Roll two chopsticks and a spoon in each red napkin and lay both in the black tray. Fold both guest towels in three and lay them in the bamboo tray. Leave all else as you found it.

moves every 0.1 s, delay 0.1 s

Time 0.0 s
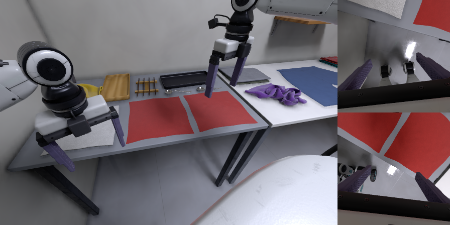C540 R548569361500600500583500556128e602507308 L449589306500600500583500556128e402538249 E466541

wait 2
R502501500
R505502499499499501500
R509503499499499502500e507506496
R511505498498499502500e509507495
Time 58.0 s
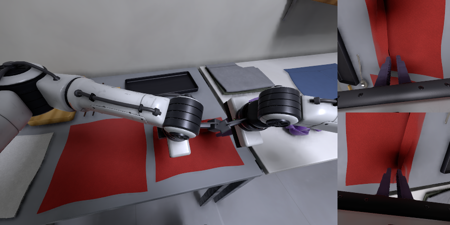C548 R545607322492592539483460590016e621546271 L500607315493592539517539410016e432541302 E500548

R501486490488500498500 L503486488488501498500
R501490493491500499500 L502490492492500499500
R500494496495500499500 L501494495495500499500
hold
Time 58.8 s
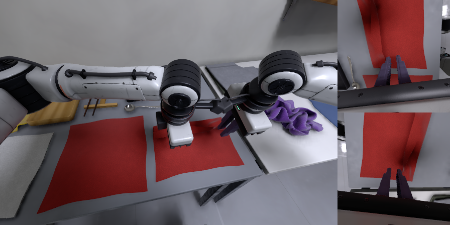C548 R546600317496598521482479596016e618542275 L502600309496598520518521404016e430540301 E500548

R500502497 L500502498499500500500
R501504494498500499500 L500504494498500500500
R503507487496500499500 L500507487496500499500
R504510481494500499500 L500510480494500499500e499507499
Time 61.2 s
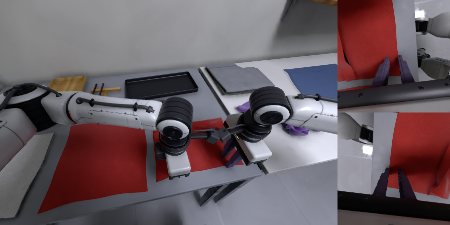C548 R549616298500600500482500598020e620549272 L502616290500600500518500402020e428553300 E500548

R500502500500500500500
R500502500500500500495 L500502501500500500495
hold
hold
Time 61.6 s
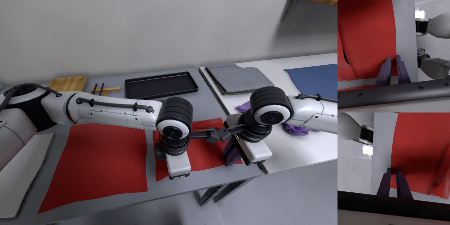C548 R549616298500600500482500598015e620549272 L502616290500600500519500402015e428553300 E500548

R500502501500500500495 L499502501500500500495
hold
R500502501500500500497 L500502500500500500497
hold
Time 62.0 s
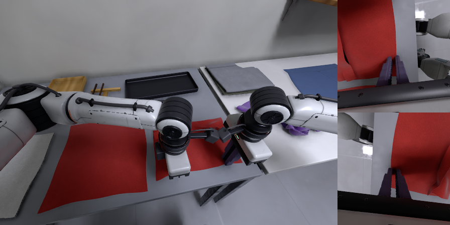C548 R549616298500600500482500598011e620549272 L502616290500600500518500402011e428553300 E500548

R500502500500500500497 L500502500500500501497
hold
L499502501500500500500
hold
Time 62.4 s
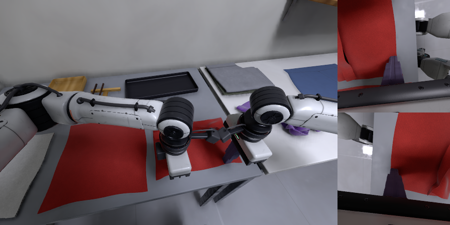C548 R549616298500600500482500598000e620549272 L502616290500600500518500402000e428553300 E500548

hold
hold
hold
hold
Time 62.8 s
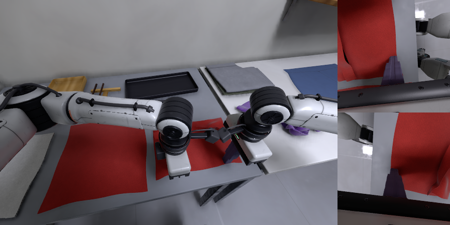C548 R549616298500600500482500598000e620549272 L502616290500600500518500402000e428553300 E500548

hold
hold
hold
hold
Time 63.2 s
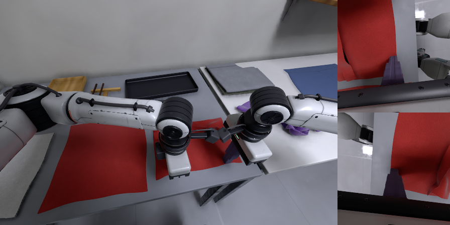C548 R549616298500600500482500598000e620549272 L502616290500600500518500402000e428553300 E500548

hold
hold
hold
hold
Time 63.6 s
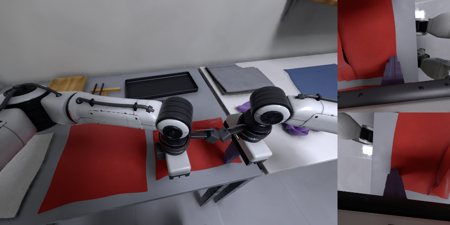C548 R549616298500600500482500598000e620549272 L502616290500600500518500402000e428553300 E500548

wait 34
R500501500 L500501500
R500500500 L500500500
R500497500 L500497501
R500494501500500500540 L500494501500500500540
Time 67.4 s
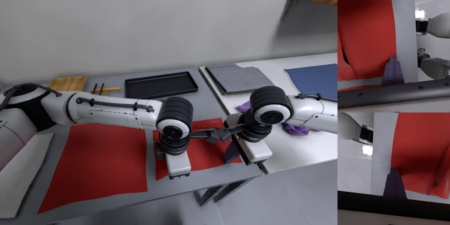C548 R549616298500600500481500598000e620548272 L502616290500600500518500402000e428552300 E500548

R500493502 L499493502
R500494504 L499494504
R499495505 L499495505
R499496505 L499496504
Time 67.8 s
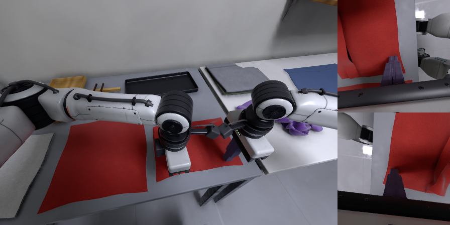C548 R549613299500600500482500598015e619547273 L502613291500600500518500402021e428551300 E500548

R499498503 L499498503
R499499502 L500499503
hold
L500500500
